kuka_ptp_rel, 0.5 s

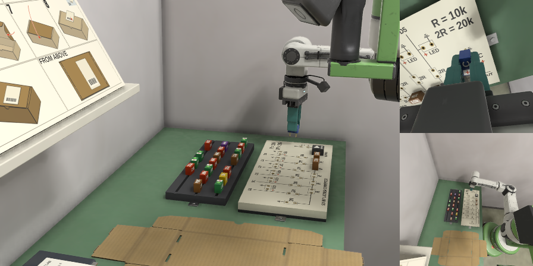R joints 108 83 -91 103 83 -91 7, 573 -491 64, 0 0 -100, -20 -98 0, 15. Torso joints 369. Base. Camera 440 1061 530, 25 -92 -30, -96 -26 0

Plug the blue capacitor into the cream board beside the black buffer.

PTP_REL {A1 3.95, A2 -1.07, A3 -2.38, A4 1.74, A5 -1.58, A6 1.91, A7 -10.90}
GRIP(0.0)
